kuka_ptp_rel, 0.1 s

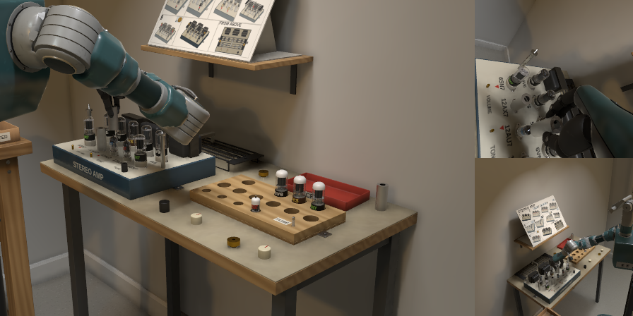R joints 52 16 -59 113 25 -100 43, 502 60 979, 5 -13 -99, 93 37 0, 19, tips 15 30 124, 24 64 126, 7 64 125, -10 41 58, -20 38 54. Torso joints 727. Base. Camera -825 -877 1361, 87 38 -31, 40 -92 1

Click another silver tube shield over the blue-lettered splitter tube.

PTP_REL {A1 -0.38, A2 0.23, A3 0.03, A4 0.21, A5 -0.19, A6 0.47, A7 0.13}
GRIP(3.7)
